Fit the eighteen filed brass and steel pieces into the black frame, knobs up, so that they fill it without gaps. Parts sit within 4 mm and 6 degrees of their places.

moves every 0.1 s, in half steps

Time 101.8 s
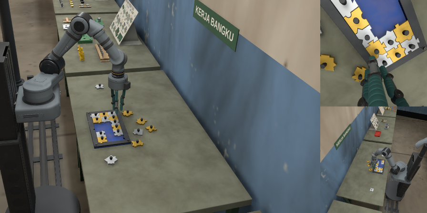C531 R462755662499600500414499449029e418642665

R563508544502456499500
R547512534501466498500
R529516521501478498500
R513514511501490498500
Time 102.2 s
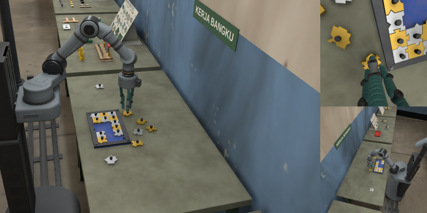C531 R473757669499600499430499429029e427647669

hold
hold
hold
R501508502e499510502
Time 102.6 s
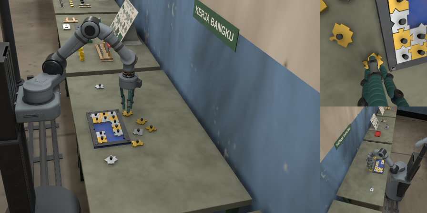C531 R473758670500600500431500428029e427647669

R501518504500500500494
R501522504
R502522501500500500471
R500514500
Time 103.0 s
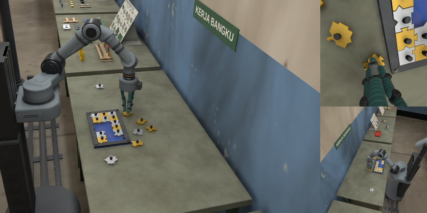C531 R474762671500600500431500428017e429650669

hold
R500500500
hold
hold
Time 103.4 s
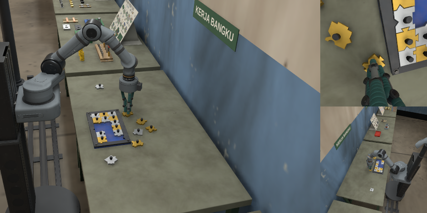C531 R474763671500600500431500428012e429650669

R500498500
R500486500
R499470498
R495452483500506500500
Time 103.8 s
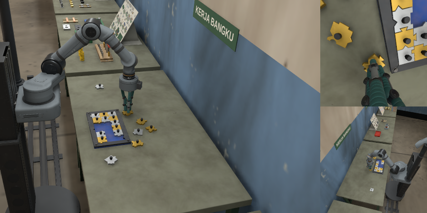C531 R474760671500600500431500428012e428649669

R488444464500512500500
R478458438500516500500
R469480413501522502500
R463494394501530502500
